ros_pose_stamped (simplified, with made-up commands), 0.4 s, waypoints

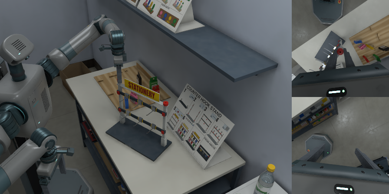R 353 -409 1014, 0 0 -100, 0 -100 0, 128. L 485 259 1102, 0 0 -100, -22 97 0, 27. Base. Camera 800 -1083 1999, -10 80 -60, 99 12 0
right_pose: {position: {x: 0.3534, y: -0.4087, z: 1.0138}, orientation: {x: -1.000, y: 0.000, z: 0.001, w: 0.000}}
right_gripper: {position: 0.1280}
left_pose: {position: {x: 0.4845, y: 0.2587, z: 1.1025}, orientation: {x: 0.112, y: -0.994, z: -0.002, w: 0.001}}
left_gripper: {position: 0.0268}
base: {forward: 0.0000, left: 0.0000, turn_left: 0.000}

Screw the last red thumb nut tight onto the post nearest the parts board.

right_pose: {position: {x: 0.3534, y: -0.4086, z: 1.0139}, orientation: {x: -1.000, y: 0.000, z: 0.001, w: 0.000}}
left_pose: {position: {x: 0.4857, y: 0.2606, z: 1.0916}, orientation: {x: 0.112, y: -0.994, z: -0.002, w: 0.001}}
left_gripper: {position: 0.0000}
